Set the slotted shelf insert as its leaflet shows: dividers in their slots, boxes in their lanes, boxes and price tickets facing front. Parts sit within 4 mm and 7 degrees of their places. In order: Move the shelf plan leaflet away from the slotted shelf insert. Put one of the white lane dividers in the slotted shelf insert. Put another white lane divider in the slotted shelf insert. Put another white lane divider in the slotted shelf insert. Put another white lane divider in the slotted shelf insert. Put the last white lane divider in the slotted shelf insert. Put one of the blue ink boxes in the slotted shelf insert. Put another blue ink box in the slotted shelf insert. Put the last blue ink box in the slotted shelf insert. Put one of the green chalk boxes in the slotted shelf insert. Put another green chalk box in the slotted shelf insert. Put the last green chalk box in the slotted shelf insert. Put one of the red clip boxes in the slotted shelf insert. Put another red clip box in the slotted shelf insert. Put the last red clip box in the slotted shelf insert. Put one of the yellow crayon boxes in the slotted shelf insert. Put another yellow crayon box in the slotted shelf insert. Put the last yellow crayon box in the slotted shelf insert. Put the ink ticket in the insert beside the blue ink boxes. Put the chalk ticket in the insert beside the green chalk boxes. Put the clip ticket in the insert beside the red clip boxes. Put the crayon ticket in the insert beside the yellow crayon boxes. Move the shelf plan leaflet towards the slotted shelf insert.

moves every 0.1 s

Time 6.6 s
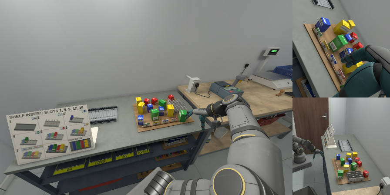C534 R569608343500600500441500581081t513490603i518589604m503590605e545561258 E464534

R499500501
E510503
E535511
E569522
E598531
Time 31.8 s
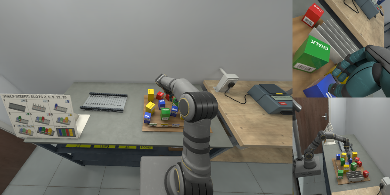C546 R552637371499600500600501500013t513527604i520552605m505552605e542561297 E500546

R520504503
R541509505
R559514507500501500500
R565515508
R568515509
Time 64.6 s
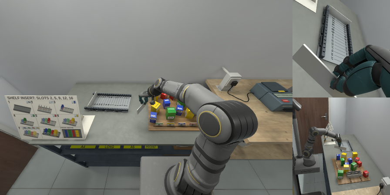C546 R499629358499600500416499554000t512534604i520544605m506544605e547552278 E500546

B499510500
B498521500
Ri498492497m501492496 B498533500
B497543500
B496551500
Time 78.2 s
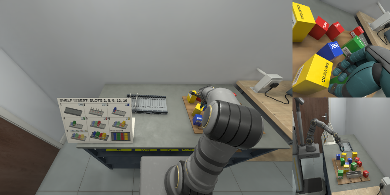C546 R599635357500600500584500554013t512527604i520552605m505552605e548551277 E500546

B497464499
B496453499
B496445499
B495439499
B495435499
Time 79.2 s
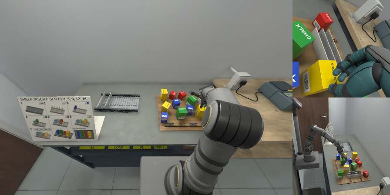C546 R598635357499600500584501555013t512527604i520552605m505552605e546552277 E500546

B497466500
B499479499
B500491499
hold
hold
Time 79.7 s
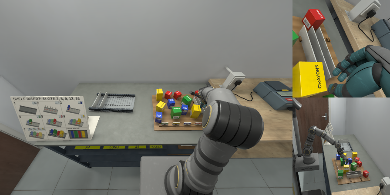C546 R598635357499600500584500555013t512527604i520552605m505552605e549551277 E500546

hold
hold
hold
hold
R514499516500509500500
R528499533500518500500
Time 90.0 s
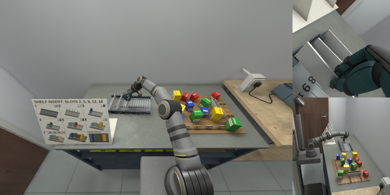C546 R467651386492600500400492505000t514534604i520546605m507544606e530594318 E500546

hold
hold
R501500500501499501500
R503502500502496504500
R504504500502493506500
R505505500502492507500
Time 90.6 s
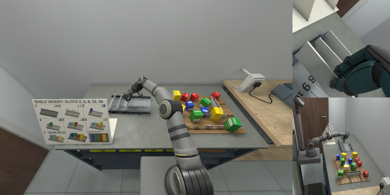C546 R467652387488599501401488501000t514534604i520546605m507544606e531595319 E500546

R504505499502492506500
R504506499502495504500
R502506499
R502504500500499501500
R503502500
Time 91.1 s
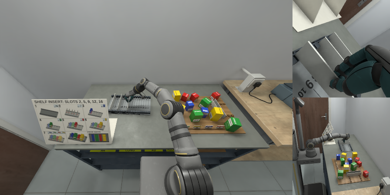C546 R468655386483598503402483493000t514534604i520546605m507544606e533597320 E500546

R504500500500500499500t500517493m497489494
R504500500500500498500
R501500501500500496500
R498500502499500494500
R495500502499500492500
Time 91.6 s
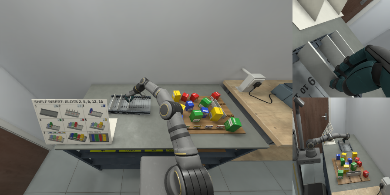C546 R468655387487599502401487493000t514534604i520546605m507543605e531599320 E500546

R494500501500500492500
R495501500500500493500
R496501500
R500503499500500499500
R503503499500500502500
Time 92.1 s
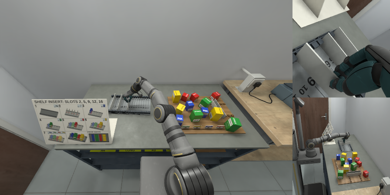C546 R467656387495600501400496493000t514534604i520545605m507543605e526603320 E500546

R504504499500500503500
R503505499
R501506499
R501506499
R501507500
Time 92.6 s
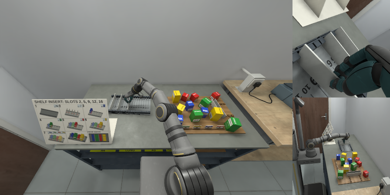C546 R467658387493600502401493493000t513534604i520545605m507543605e528602320 E500546

R501506500
hold
hold
R501500500
R501494500
R501488500
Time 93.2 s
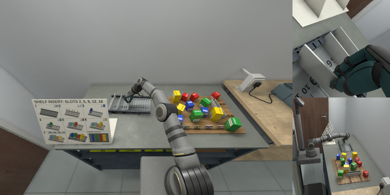C546 R467657387493600502401493493000t513534604i520545605m507543605e528601320 E500546

R501484500
R501488500
R501494500
hold
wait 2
R501487499
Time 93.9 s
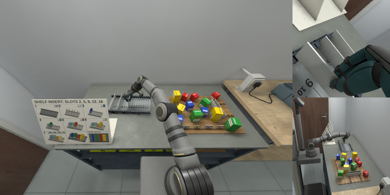C546 R467653387493600501400493493000t513534604i520545605m507543605e527600320 E500546

R501477499
R501478499
hold
hold
hold
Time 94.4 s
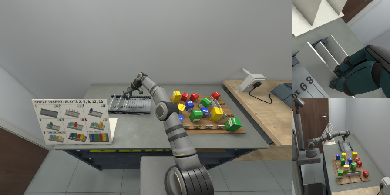C546 R467647386493600501400493493000t513534604i520545605m507543605e527598319 E500546

B500501500
R501499500 B498510500
B496525500
B493539500
B492545500
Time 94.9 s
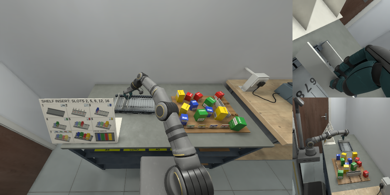C546 R467647386493600501401493493000t513534604i520545605m507543605e530598319 E500546

B493541500
R501499500 B495529500
hold
hold
hold
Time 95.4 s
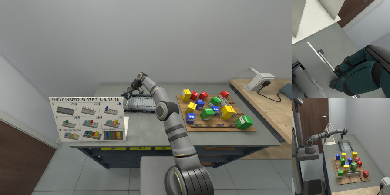C546 R468647387493600501401493493000t513534604i520545605m507543605e527598319 E500546

hold
hold
hold
hold
R511491501
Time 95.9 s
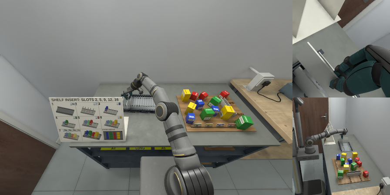C546 R467647386493600501400493493000t513534604i520545605m507543605e527598319 E500546

R522484503
R541490506499499500500
R552503508498499500500
R549517507498499500500
R536523505
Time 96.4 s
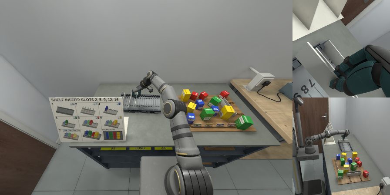C546 R485647389493600500401493492000t513534604i520545605m507543605e536595320 E500546

R519519502
hold
hold
hold
hold
R502501500500499503500
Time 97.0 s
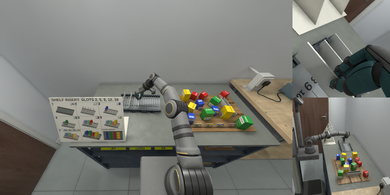C546 R488651390493600499401493492000t513534604i520545605m507543605e538597320 E500546

R503503500500499506500t500517493i499493497m497491495
R503505500500500508500
R503506500500500508500
R503506500500500506500m499492496
R502506500
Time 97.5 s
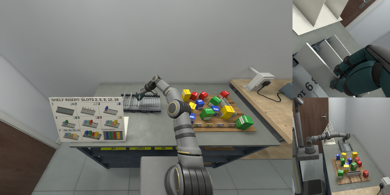C546 R489654390483598499402483491000t513534604i520545605m505544606e542598321 E500546

R502505500
R503503499
R504501499500500499500
R504501500500500498500
R502501501500500496500
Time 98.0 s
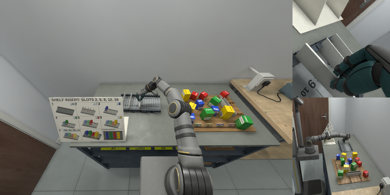C546 R490655390484599499402484491000t513534604i520545605m505544606e543598321 E500546

R499501502500500494500
R495502502499500492500
R494502502499500492500
R494503501500500493500
R496504500500500495500
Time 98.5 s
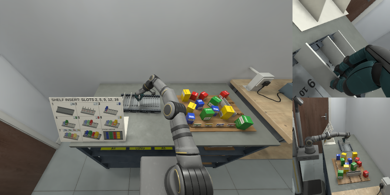C546 R488655391494600499401494491000t513534604i520545605m505544606e537601322 E500546

R499505500
R502507499500500501500
R504509499500500502500
R503511499
R500500501500500500500
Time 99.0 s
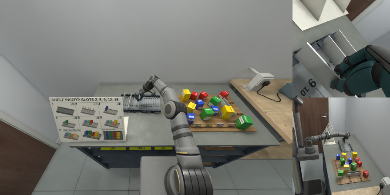C546 R488655390493600499401493491000t512534604i520545605m505544606e538600322 E500546

R500499500
hold
hold
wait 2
R501498500
R501494499499500501500
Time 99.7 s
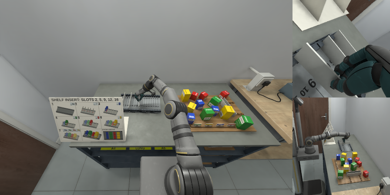C546 R488655390493600499401493491000t512534604i520545605m505544606e538599321 E500546

R501489499
R501488500
R501491500
hold
hold
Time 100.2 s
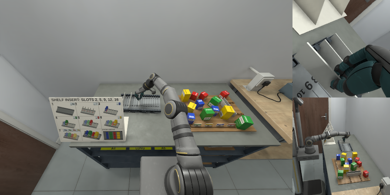C546 R489651390493600499401492491000t512534604i520545605m505544606e538598321 E500546

hold
hold
R501502500501501502500
R502504499501503504500
R503505499502505506500
R503506499502505507500
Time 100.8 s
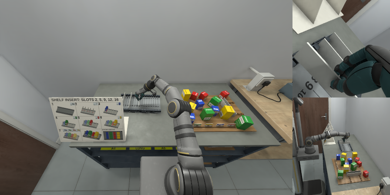C546 R489653390487599500401488495000t512534604i520545605m505544606e541595320 E500546

R502506499502504506500
R501506499501503504500
R502505499
R503503499
R504501500
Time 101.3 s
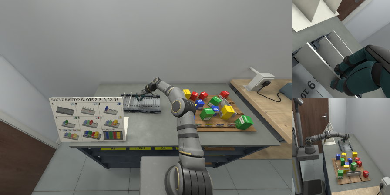C546 R489655390483599502401483498000t512534604i520545605m505544606e545593320 E500546

R504501500500500499500
R503501501500500497500
R500500502500500494500
R497500502500500493500t502516494i498492497m499491495
R494501501499500492500
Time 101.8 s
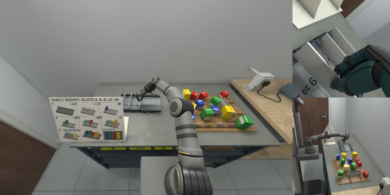C546 R490656390490599502401490498000t512534604i521545605m505544606e543594320 E500546

R494501501499500492500
R495501500500500494500
R497501499
R501502498501500501500
R503504499500500503500
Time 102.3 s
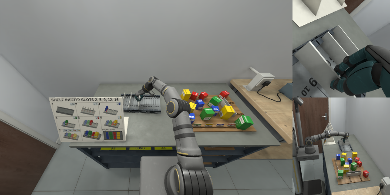C546 R488657390495600502400495498000t512534605i521545605m504544606e540594320 E500546

R503506499
R502507499
R501507498
R501508498
R501508498500499500500
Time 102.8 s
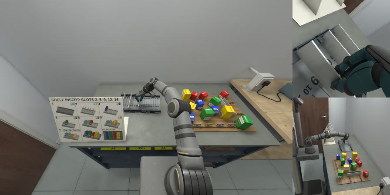C546 R489658390493600502400493499000t512534604i521545605m504544606e541595320 E500546

hold
R500499500500500500500t504517493i497492496m500492496
R500499500
hold
hold
hold
